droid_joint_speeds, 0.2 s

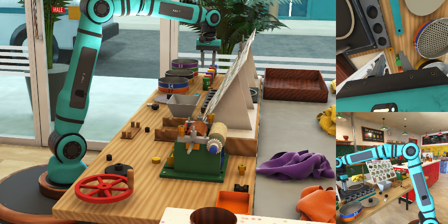R joints -35 10 91 -1 79 -50, 632 404 924, 0 -1 -100, -100 8 0, 39. Base. Camera 762 -1933 1414, -13 95 -30, 99 14 1

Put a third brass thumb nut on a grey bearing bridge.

[-0.04, 0.16, 0.12, 0.01, -0.30, -0.83, 0.65, 0.000, 0.000, 0.00]
